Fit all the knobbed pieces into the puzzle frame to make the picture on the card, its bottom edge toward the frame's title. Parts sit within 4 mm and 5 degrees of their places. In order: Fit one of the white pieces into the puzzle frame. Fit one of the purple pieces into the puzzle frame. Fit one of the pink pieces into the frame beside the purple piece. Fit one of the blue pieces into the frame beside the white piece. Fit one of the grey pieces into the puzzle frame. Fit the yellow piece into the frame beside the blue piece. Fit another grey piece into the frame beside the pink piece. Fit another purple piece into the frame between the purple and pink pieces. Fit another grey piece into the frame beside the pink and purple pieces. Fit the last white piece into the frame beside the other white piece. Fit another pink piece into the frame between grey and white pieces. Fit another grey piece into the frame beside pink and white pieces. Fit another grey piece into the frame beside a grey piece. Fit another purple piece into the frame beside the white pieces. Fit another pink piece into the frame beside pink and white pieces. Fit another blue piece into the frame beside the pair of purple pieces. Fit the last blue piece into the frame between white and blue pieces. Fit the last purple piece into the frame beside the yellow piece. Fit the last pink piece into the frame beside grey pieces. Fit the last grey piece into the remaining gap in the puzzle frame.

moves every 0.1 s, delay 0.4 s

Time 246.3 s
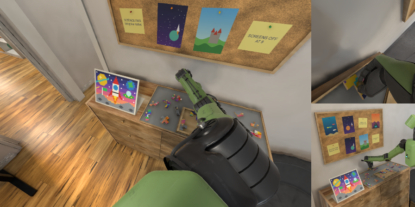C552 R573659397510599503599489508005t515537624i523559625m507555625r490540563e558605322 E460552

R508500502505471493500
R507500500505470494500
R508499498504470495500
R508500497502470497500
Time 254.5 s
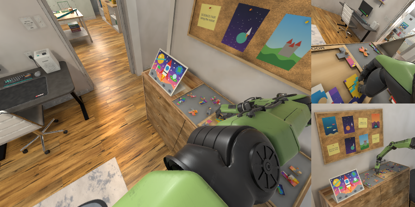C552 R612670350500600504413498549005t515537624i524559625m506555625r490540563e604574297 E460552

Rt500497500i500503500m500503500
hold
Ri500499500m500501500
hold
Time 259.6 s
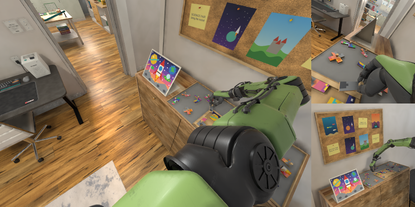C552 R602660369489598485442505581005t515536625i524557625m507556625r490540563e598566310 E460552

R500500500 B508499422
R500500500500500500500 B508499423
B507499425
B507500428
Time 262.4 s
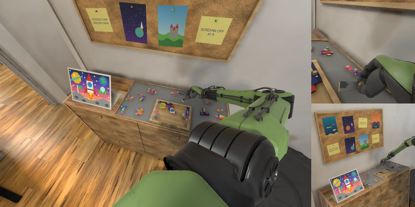C552 R560661391464592515483478596005t515537624i524557625m507556625r490540563e598577306 E460552

R480499462493519495500
R490500452491520494500
R498501445490521493500
R505502441489521493500
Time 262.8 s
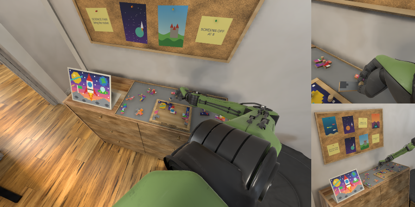C552 R540661389470591528512475596005t515537624i524557625m507556625r490540563e594592300 E460552

R510502440488521493500
R514502439488522493500
R516501442489523494500
R515501452491520495500
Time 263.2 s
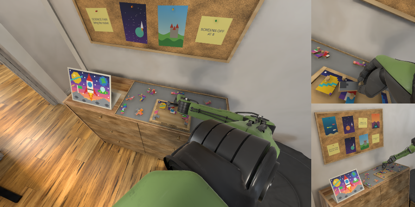C552 R536661368485596522539485591005t515537624i524557625m507556625r490540563e593599294 E460552

R512502464493515497500
R507513480495508499500
R503522494496503501500
R501518500497501501500
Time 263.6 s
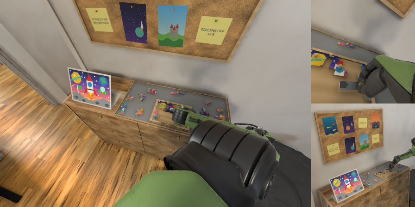C552 R543661343498600509565494576005t515537624i524557625m507556625r490540563e592605285 E460552

R500507500
hold
hold
R500501500501498500500
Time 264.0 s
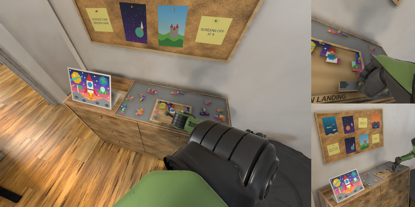C552 R545666336499600503573499569005t515537624i524557625m507556625r490540563e591609279 E460552

R501503501501498501500
R501505501
R500505500500499501500
R500504500
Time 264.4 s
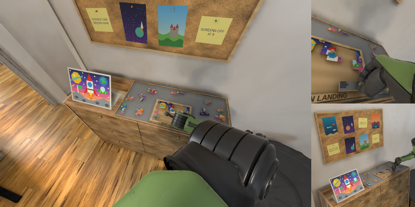C552 R545667336499600502572499569005t515537624i524557625m507556625r490540563e590610278 E460552

R501503499
R501503499
R501503499
R500502500500500500500
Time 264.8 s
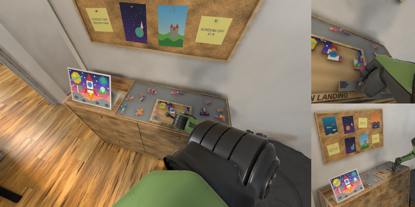C552 R545669336497600502571500571005t515537624i524557625m507556625r490540563e591610278 E460552

hold
hold
hold
Rt500502500i499499500
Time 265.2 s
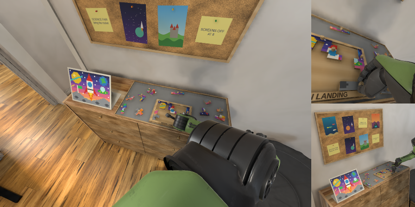C552 R546670336497600502571500571005t515537624i524557625m507556625r490540563e591609277 E460552

Rt500501500i500500501
Rt500499500i500502500m500502500
Rt500497499i500503499m500503500
Rt500497500m500503500
hold
Rm500502500r500500502
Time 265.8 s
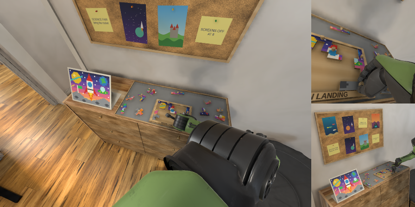C552 R546670336497600502571501571005t515536624i524557626m507556625r490540563e591609277 E460552

hold
R500493499501500499500m500502501r500500502
R500481499502500497500r500500502
R495479509502496496500t500497500i500503500m500503500
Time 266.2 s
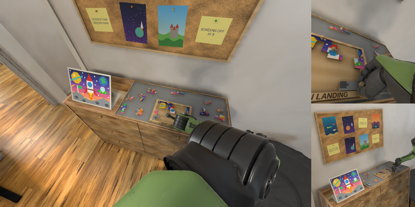C552 R546670336497600502571501571011t515533624i524560625m507559625r490540563e591609277 E460552

R488488527501491496500
R485497538500488496500t500498500m500502500
R486499537500488497500
R490499527500492498500
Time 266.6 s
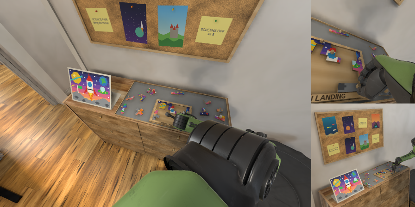C552 R546665336500600504570498571013t515533624i524560625m507561625r490540566e592608279 E460552

R496499512
R500499502501499500500
hold
hold
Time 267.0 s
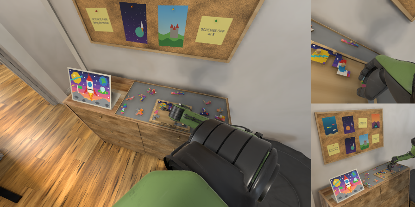C552 R540664350504600504558494582018t515530624i524563625m507563625r490540566e586611285 E460552

B503500503
B510500515
B520501531
R496500502 B530501547
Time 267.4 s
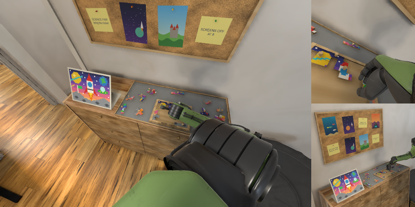C552 R540664353504600505556494582018t515530624i524563625m507563625r490540566e585612287 E460552

B539502558
B544503566
B546503570
B546503568
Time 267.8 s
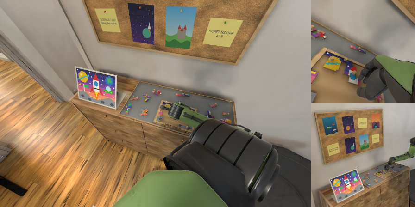C552 R539663353503600505556494583018t515530624i524563625m507563625r490540566e586612285 E460552

B542502563
B537502555
B529501543
B519501528
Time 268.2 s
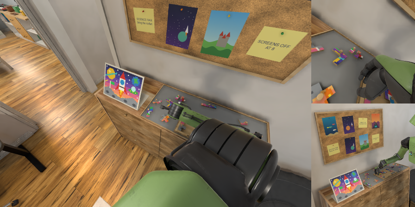C552 R539664352504600504556494583018t515530624i524563625m507563625r490540566e588612282 E460552

B508500513
R503499497 B501500513
B499500526
B499500539
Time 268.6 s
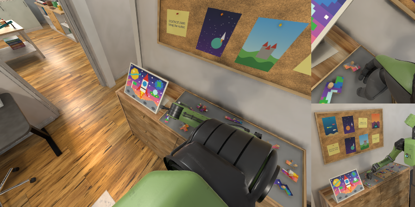C552 R540664352504600504556494582018t515530624i524563625m507563625r490540566e587612284 E460552

B500500537
B500500522
hold
hold
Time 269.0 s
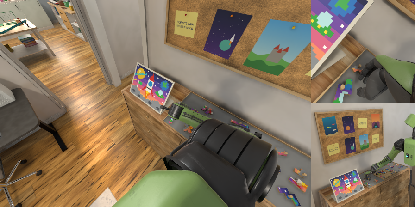C552 R539663353504600505556494582018t515530624i524563625m507563625r490540566e585612287 E460552

R502500498500500500500
R500500499
hold
hold
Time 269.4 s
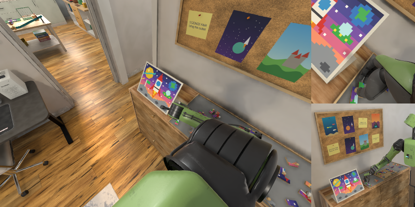C552 R540663352504600505556494582018t515530624i524563625m507563625r490540566e585612286 E460552

hold
hold
R500507500499500501500
R500514500498499501500
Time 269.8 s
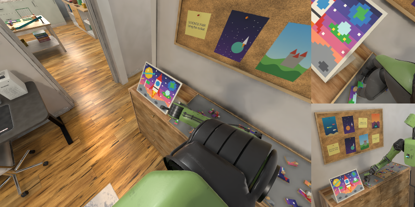C552 R540663352504600504556494583018t515530624i524563625m507563625r490540566e585612287 E460552

R499516500498499502500
R500514500t500502500i499497500m500498500
R501510500499500501500t501504499i499500500r500500499
R500507499t500504500i500498500m500497500r500499500
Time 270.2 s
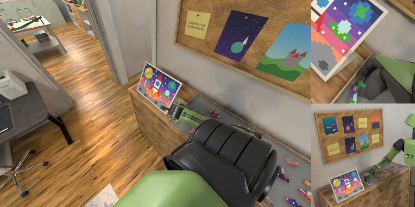C552 R539665352503600503556495583018t515530624i524563625m507563625r490540566e584613287 E460552

R499504500t500504500i500496500m500495500r500499500
R499502500500500500500i500496500m500495500r500500501
Rt500504500i500496500m500495500
Rt500504500i500496500m500495500
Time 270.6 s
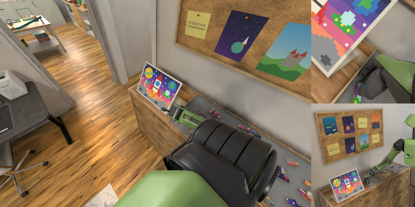C552 R540671352502600501556498583014t515533624i523562625m507562625r490540566e583614285 E460552

Rt500501500i500498500m500494500
Rt500502499i499499500m500499499r500500499
R500498500r500500497
R500490500501500499500t500503499
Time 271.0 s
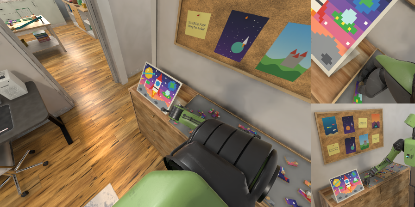C552 R540672352501600501555498583006t515536624i524558625m507556626r490540567e583615284 E460552

R500481500502500498500
R500475499503500497500
R499475499503500498500
R493484499502495499500i500499499r500501499
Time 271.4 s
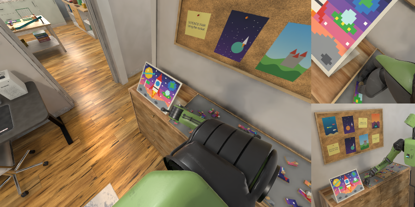C552 R540671352502600501556498583005t515536624i523558626m507555625r490540565e583615284 E460552

R489494499501491501500
R492499499500493501500
hold
hold
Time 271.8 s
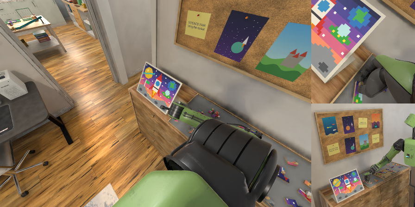C552 R539661352505600506555493583005t515536624i523558626m507555625r490540564e585611287 E460552

hold
B500500505
B500500517
B500500529
R498500500 B500500529
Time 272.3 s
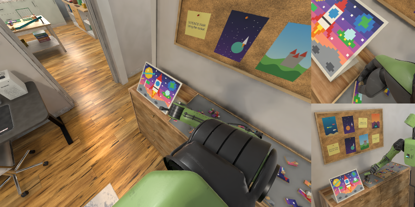C552 R537660352503600506548493588005t515536624i523558625m507555625r490541563e586611287 E460552

B499500517
R500500500 B493500505
R502500499 B479500499
B464500499
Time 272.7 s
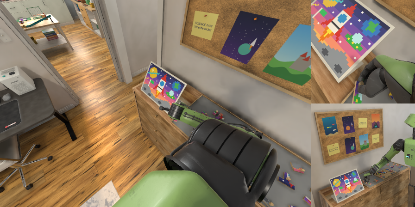C552 R536660352503600506548493588005t515536624i523558625m507555625r490541563e587611286 E460552

B452500500
B445500500
B443500500
B447500500
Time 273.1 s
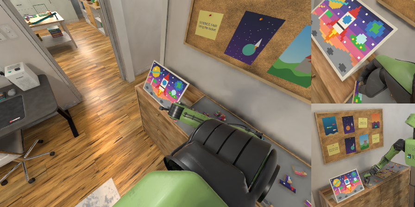C552 R537661351504600506548493588005t515536624i523558625m507556625r490541563e586611287 E460552

B456500500
B469500500
R498501502500500500500 B485500500
B496500495
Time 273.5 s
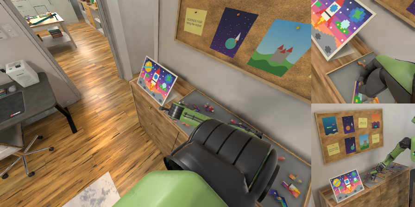C552 R536660352503600506548493588005t515536624i523558625m507556625r490541563e584611290 E460552

B501500485
B501500470
B501500457
R504499497 B500500446
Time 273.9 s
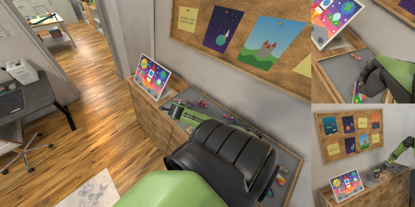C552 R536660353503600507548493588005t515536624i523558625m507556625r490541563e585611288 E460552

B500500437
B500500430
B500500425
B500500423
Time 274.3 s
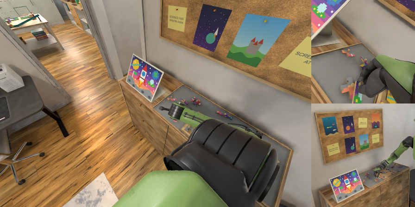C552 R537661352503600506548493588005t515536624i523558625m507556625r490541563e585611288 E460552

B500500423
B500500426
B500500431
B500500438
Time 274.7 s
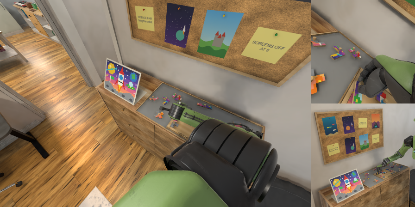C552 R537661352503600506548493588005t515536624i523558625m507556625r490541563e585610289 E460552

B500500448
B500500459
B500500471
R499500500 B500500484
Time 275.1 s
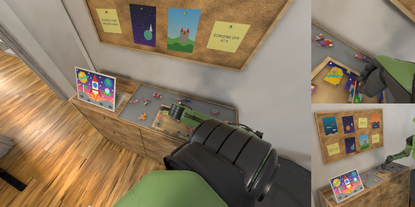C552 R537661352503600506548493588005t515536624i523558625m507556625r490541563e585610289 E460552

R498499500
hold
hold
R500500500
